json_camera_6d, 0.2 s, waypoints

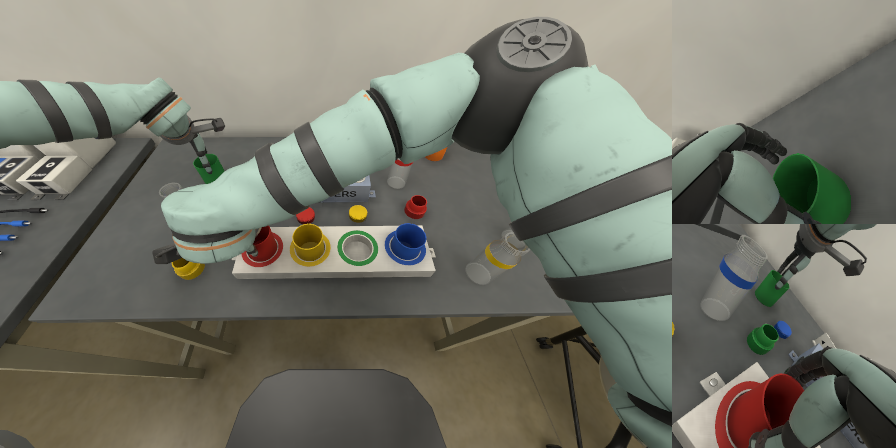R -157 24 432, 0 59 81, -17 -80 58, 52, tips 13 7 105, 17 71 105, 3 72 105. L -334 -164 572, 0 59 81, 50 70 -51, 73, tips 13 3 104, 18 -82 105, 3 -82 105. Base. Head 0 43. Camera 441, 0 -59 -81
{"right": {"position": [-0.157, 0.024, 0.432], "rotation": [-0.985, 0.138, -0.100, -0.170, -0.796, 0.580], "gripper": 0.052, "thumb": [0.013, 0.007, 0.105], "index": [0.017, 0.071, 0.105], "middle": [0.003, 0.072, 0.105]}, "left": {"position": [-0.334, -0.164, 0.572], "rotation": [0.867, -0.403, 0.293, 0.498, 0.701, -0.511], "gripper": 0.073, "thumb": [0.013, 0.003, 0.104], "index": [0.018, -0.082, 0.105], "middle": [0.003, -0.082, 0.105]}, "base": [0.000, 0.000, 0.000], "head": [0.000, 0.751]}

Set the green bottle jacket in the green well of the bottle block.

{"right": {"position": [-0.157, 0.027, 0.436], "rotation": [-0.985, 0.138, -0.101, -0.171, -0.797, 0.580], "gripper": 0.037, "thumb": [0.014, 0.028, 0.102], "index": [0.017, 0.058, 0.104], "middle": [0.003, 0.064, 0.104]}, "left": {"position": [-0.334, -0.162, 0.576], "rotation": [0.867, -0.403, 0.294, 0.499, 0.700, -0.511], "gripper": 0.072, "thumb": [0.013, 0.003, 0.104], "index": [0.018, -0.082, 0.105], "middle": [0.003, -0.082, 0.105]}, "base": [0.000, 0.000, 0.000], "head": [0.000, 0.751]}
